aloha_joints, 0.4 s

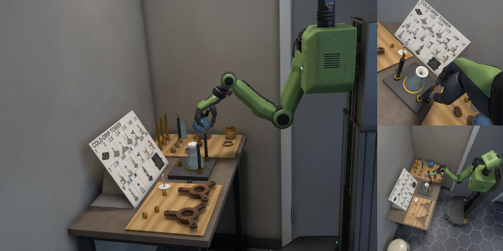R joints 17 -3 118 -96 -5, 524 -132 185, 2 1 -100, 100 8 2, 24, tips 15 26 125, 23 62 123, 6 68 125, -10 40 66. Torso joints 702. Base. Camera 380 1593 780, 12 -94 -32, -99 -10 -8
[0.291, -0.056, 2.058, -1.683, -0.080, 0.24, 0.015, 0.026, 0.125, 0.023, 0.062, 0.123, 0.006, 0.068, 0.125, -0.010, 0.040, 0.066, 0.702, 0.000, 0.000, 0.000]

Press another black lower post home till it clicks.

[0.308, -0.055, 2.053, -1.720, -0.081, 0.30, 0.015, 0.026, 0.125, 0.025, 0.073, 0.127, 0.006, 0.068, 0.125, -0.010, 0.040, 0.065, 0.701, 0.000, 0.000, 0.000]
